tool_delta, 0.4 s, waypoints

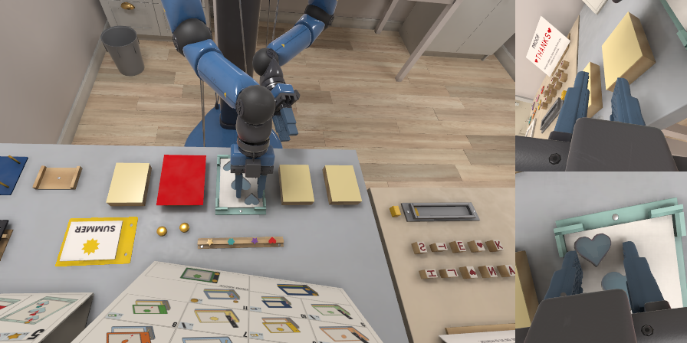R 36 567 254, 1 91 -41, -100 0 -4, 42. L 134 521 404, 28 23 -93, -38 92 11, 25. Base. Camera 1459, 9 87 48, 99 -10 0

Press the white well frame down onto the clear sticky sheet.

R498501511500500500500 L478463534498482472500 B500500500
